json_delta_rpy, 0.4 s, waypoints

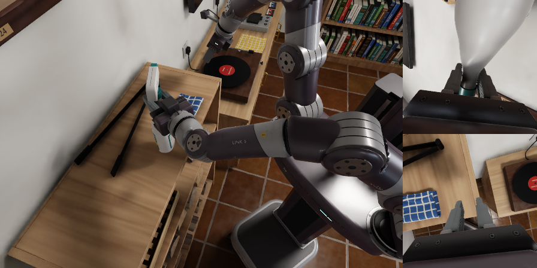R 106 -606 423, 25 -34 -91, -82 -58 0, 28. L 418 -397 550, 8 -99 -14, 100 8 -1, 33. Camera 553 68 1032, -30 -50 -82, -85 53 -1

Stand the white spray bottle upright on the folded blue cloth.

{"right": {"position": {"x": 0.0, "y": 0.8, "z": -0.2}, "rotation": {"roll": 0.0, "pitch": 0.4, "yaw": -0.3}}, "left": {"position": {"x": -48.2, "y": -42.9, "z": 1.7}, "rotation": {"roll": -0.4, "pitch": -0.2, "yaw": -6.9}, "grip": 0.25}}
